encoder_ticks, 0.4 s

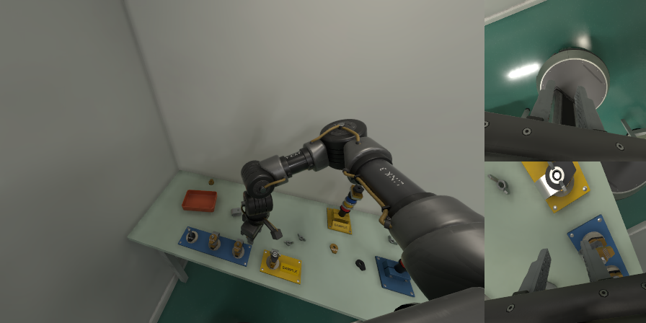R joints 83 17 -112 108 -70 -14 137, 428 -127 104, 0 -1 -100, -69 73 0, 44. L joints -32 16 -17 135 20 -100 -147, 190 259 19, 0 0 -100, 50 -87 0, 30. Torso joints 825. Base. Camera 132 -18 748, 73 -15 -67, -21 -98 0
2995,2237,775,3281,1257,1894,3609,44,1678,2227,1855,3586,2280,907,372,30,825,0,0,2048

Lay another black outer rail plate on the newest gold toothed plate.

2981,2456,743,3388,1292,1835,3631,44,1678,2228,1854,3584,2280,910,373,30,826,0,0,2048
